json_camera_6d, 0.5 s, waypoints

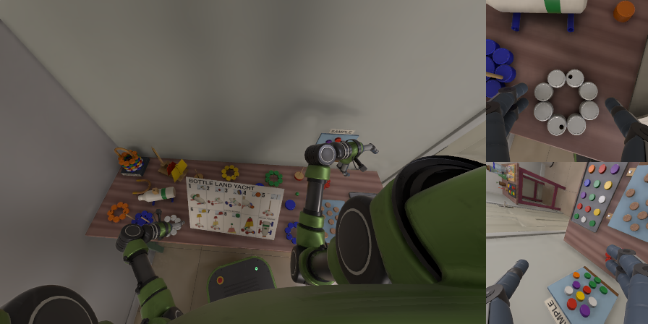R 456 0 707, 71 31 64, -65 64 41, 110, tips 0 -64 146, 12 63 147, -12 63 147. L -361 304 882, -9 15 98, 99 -8 10, 109, tips 0 64 146, 12 -63 147, -12 -63 147. Base. Camera 1783, 0 -55 -83
{"right": {"position": [0.456, 0.000, 0.707], "rotation": [0.284, 0.700, -0.656, -0.648, 0.644, 0.406], "gripper": 0.110, "thumb": [0.000, -0.064, 0.146], "index": [0.012, 0.063, 0.147], "middle": [-0.012, 0.063, 0.147]}, "left": {"position": [-0.361, 0.304, 0.882], "rotation": [-0.095, -0.985, 0.144, 0.992, -0.081, 0.101], "gripper": 0.109, "thumb": [0.000, 0.064, 0.146], "index": [0.012, -0.063, 0.147], "middle": [-0.012, -0.063, 0.147]}, "base": [0.000, 0.000, 0.000]}

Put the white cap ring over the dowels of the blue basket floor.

{"right": {"position": [0.456, 0.000, 0.707], "rotation": [0.284, 0.700, -0.656, -0.648, 0.644, 0.406], "gripper": 0.110, "thumb": [0.000, -0.065, 0.145], "index": [0.012, 0.063, 0.146], "middle": [-0.012, 0.063, 0.146]}, "left": {"position": [-0.362, 0.313, 0.897], "rotation": [-0.095, -0.985, 0.144, 0.992, -0.081, 0.102], "gripper": 0.110, "thumb": [0.000, 0.064, 0.145], "index": [0.012, -0.063, 0.147], "middle": [-0.012, -0.063, 0.147]}, "base": [0.000, 0.000, 0.000]}
